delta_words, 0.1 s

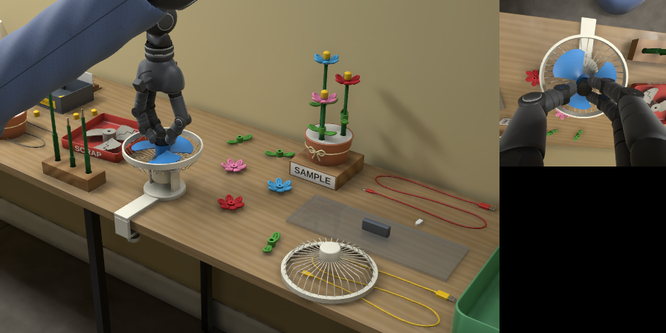R -180 756 1500, 0 100 0, -84 -1 55, 15, tips 0 -20 176, 15 17 178, -15 17 178. Base. Camera 903, 1 49 87, 100 -1 0

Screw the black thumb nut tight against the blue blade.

R left 1 near 1 cw 25 close 14t500523490i500482493m500483493 B500500500
